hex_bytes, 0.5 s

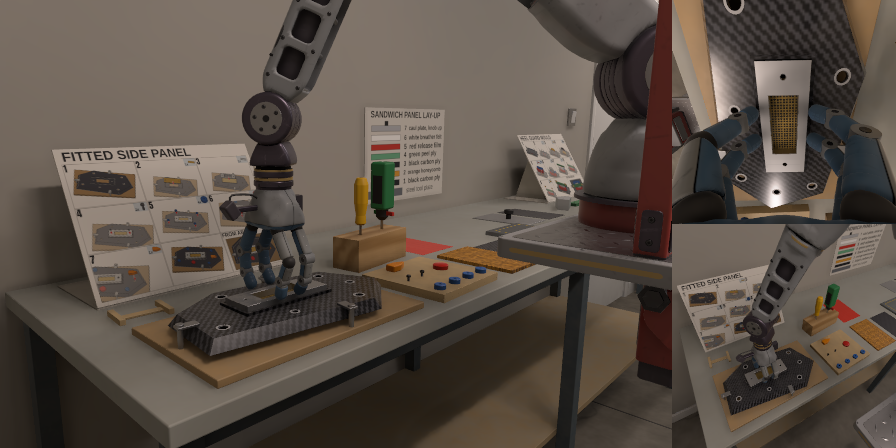R -95 244 807, -1 100 0, -70 0 71, 55, tips 18 -36 147, 18 36 147, -18 35 146, -18 -36 147. Camera 311, 0 18 98, 100 0 0

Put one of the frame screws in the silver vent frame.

80480076C80080080079A8007BD8018008397FF8008537FA8007BF801
